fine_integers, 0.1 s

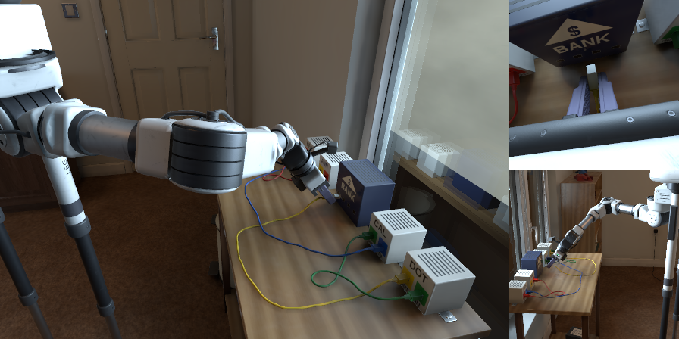R 778 295 63, 57 23 -79, 37 -93 -1, 14. Base. Camera 714 -459 538, -16 87 -47, 98 18 0
77813,29487,6257,-28022,-5324,-9662,1379,0,0,0

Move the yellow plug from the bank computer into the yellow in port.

76078,32713,7125,-28046,-5336,-9669,0,-6,-1,-1
